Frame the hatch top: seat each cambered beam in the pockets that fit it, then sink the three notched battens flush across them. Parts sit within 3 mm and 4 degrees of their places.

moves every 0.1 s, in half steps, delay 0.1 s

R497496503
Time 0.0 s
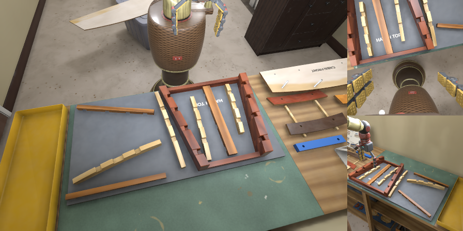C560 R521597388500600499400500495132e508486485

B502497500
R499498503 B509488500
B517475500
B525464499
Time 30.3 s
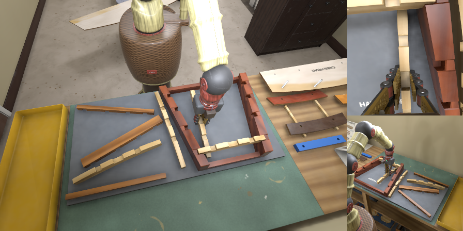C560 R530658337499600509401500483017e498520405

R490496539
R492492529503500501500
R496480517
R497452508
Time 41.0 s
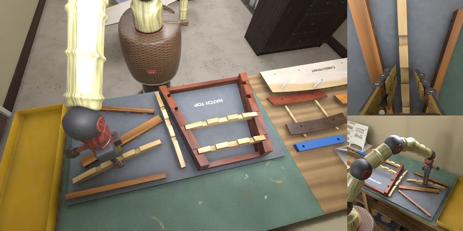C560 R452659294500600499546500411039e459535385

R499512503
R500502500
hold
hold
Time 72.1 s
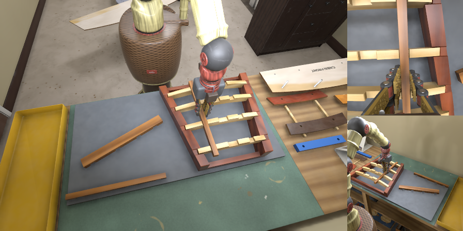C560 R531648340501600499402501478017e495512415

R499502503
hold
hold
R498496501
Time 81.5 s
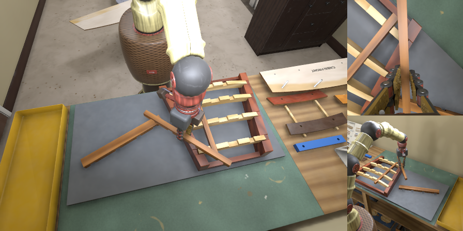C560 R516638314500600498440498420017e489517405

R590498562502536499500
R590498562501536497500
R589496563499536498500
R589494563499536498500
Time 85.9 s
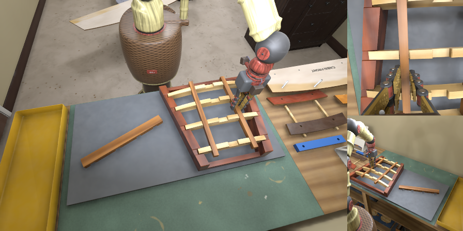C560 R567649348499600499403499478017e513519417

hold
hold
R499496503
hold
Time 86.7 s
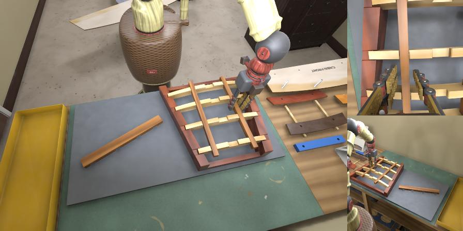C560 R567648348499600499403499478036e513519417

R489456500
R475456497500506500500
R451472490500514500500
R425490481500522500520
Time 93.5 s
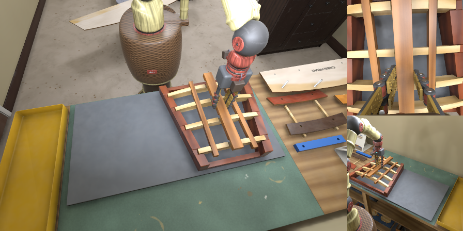C560 R548640343500600499402499478035e501511419

hold
hold
hold
R499496503
R502500504
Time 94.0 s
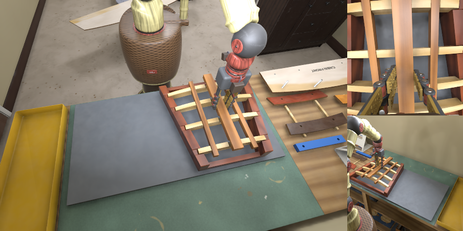C560 R549641344500600499402500478035e502511419

R502504504501500497500
R499506503
R496506502
R496506502
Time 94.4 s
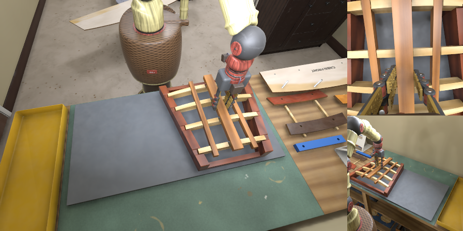C560 R549643344501600499402501478035e502512418

R499506503
R499506503
R499506503
R499506503
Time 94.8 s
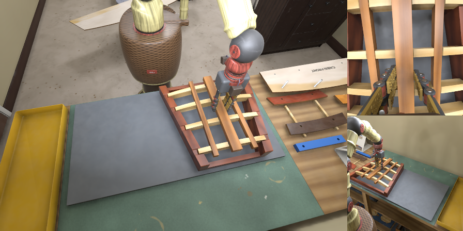C560 R549645344501600499402501478035e503513417

R498504501
R496506502
R499508503
R499506503
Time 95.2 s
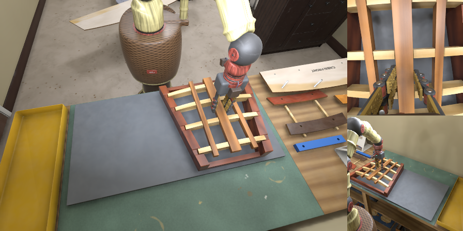C560 R549647344501600499402501478035e503514416

R499502503
R497500503500500500500
hold
hold
R498496501
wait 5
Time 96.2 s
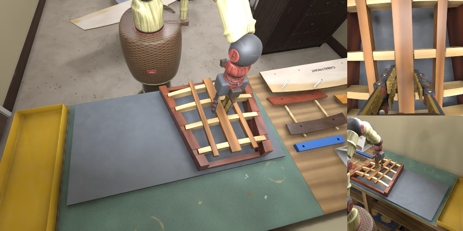C560 R549648344500600499402500478035e504515416

hold
hold
R499496503500500500519
hold
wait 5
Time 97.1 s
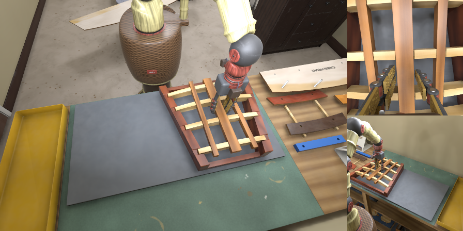C560 R549648344500600499402500478048e504515416

R496496502
R496494502
R497482503
R497466503500500500540
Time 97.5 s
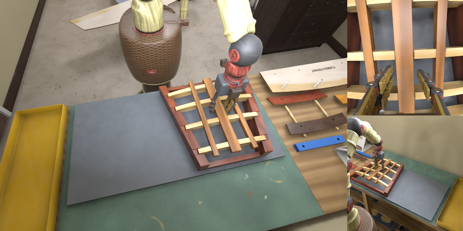C560 R549648344500600499402500478054e504515416

R498446505500500500540
R496432510500500500540
R496422517500500500540
R496416521500500500540
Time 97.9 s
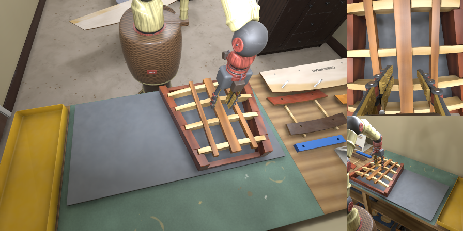C560 R549638344501600499402500478056e501510420

R497414525500500500540
R497416525500500500540
R497438519502500499540
R498462512503500501540
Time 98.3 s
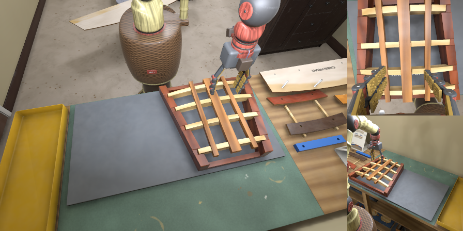C560 R549620349501600498402500478087e497502429

R498484505501500502536
R498494501500500500500
hold
R497496503
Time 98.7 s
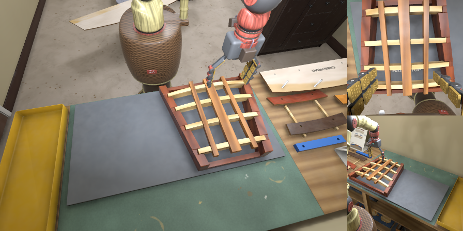C560 R549616350500600499402500478122e496501431

hold
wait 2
R499498503
hold
R497496503
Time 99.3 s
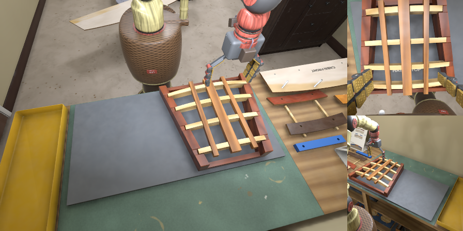C560 R549616350501600499402500478132e496501431

hold
hold
hold
hold
hold
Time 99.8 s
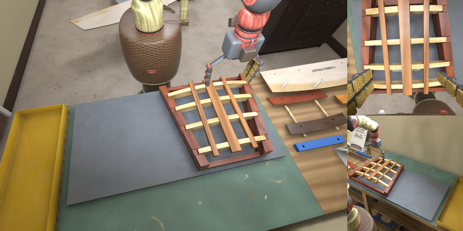C560 R549616350501600499402500478132e496501431

R499496503
hold
hold
hold
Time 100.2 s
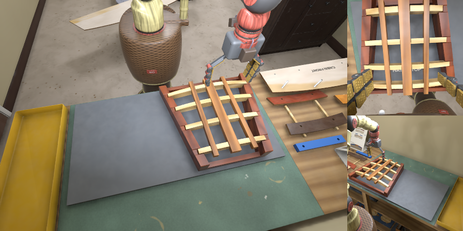C560 R549616350501600499402500478132e496501431

done
